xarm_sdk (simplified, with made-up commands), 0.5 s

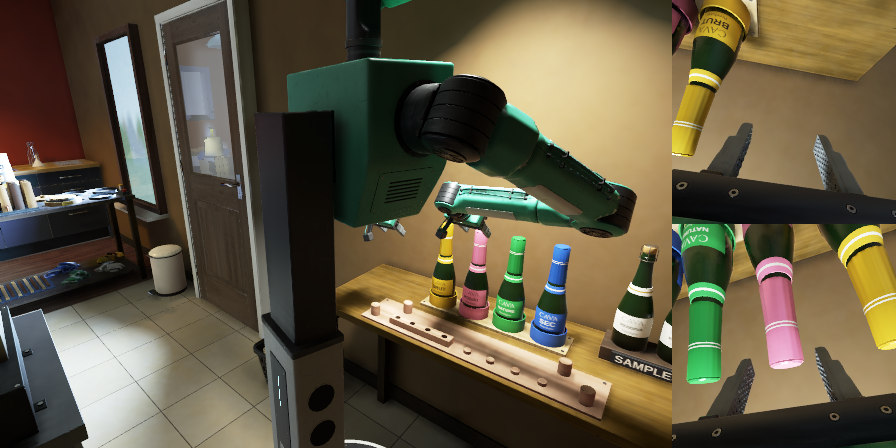R 536 60 314, 76 10 -64, -13 99 0, 64. L 385 289 283, 74 22 -64, -28 96 0, 65. Base. Camera -431 -683 700, 49 82 -30, 85 -52 -2
right.set_servo_cartesian([536.1, 59.6, 314.1, 179.6, 49.8, -172.7])
right.set_gripper_position(498)
left.set_servo_cartesian([385.2, 289.2, 283.0, 179.8, 50.1, -163.8])
left.set_gripper_position(502)
base.move(0.0, 0.0, 0.0)

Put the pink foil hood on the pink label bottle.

right.set_servo_cartesian([527.7, -11.0, 319.7, 179.8, 49.9, -171.0])
left.set_servo_cartesian([385.5, 289.0, 283.0, 179.8, 50.1, -163.8])
base.move(0.1, -0.1, 0.0)
